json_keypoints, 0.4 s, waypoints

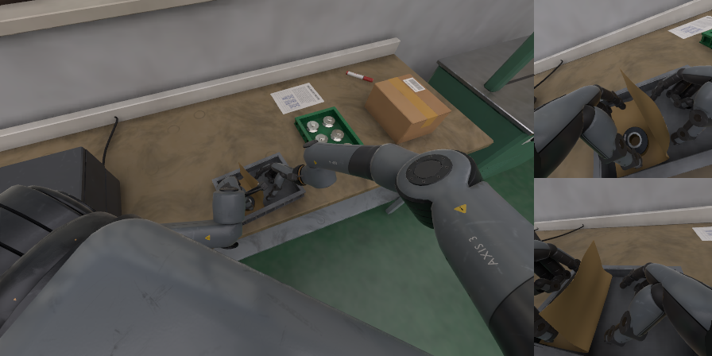R 456 191 848, -52 43 -74, 70 71 -8, 51, tips 17 0 124, 28 92 125, 6 43 74, -13 40 67. L 381 236 877, 21 -20 -96, -52 -85 7, 55, tips 17 2 123, 28 -95 125, 6 -44 75, -13 -40 67. Camera 112 27 1544, 47 21 -86, 41 -91 0
{"right": {"points": [518.4, 139.8, 936.2, 431.2, 166.4, 850.5, 481.1, 216.6, 844.7], "thumb": [16.5, 0.3, 123.8], "index": [27.7, 92.1, 124.9], "middle": [5.6, 43.4, 74.4], "ring": [-13.1, 40.3, 66.6]}, "left": {"points": [355.9, 260.4, 991.8, 361.0, 204.3, 879.4, 400.2, 268.1, 874.4], "thumb": [16.5, 2.3, 123.5], "index": [28.0, -94.9, 124.8], "middle": [5.6, -43.9, 74.6], "ring": [-13.1, -40.5, 66.7]}}

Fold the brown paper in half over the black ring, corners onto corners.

{"right": {"points": [531.0, 127.6, 940.4, 449.4, 152.1, 848.6, 499.8, 202.2, 844.8], "thumb": [16.6, 0.1, 123.0], "index": [27.2, 92.3, 124.8], "middle": [5.6, 43.6, 73.0], "ring": [-13.2, 40.3, 65.8]}, "left": {"points": [358.9, 264.9, 995.2, 370.3, 210.5, 882.4, 410.5, 274.3, 880.9], "thumb": [16.7, 2.4, 123.5], "index": [27.8, -95.4, 124.8], "middle": [5.6, -43.9, 74.7], "ring": [-13.2, -40.5, 66.8]}}
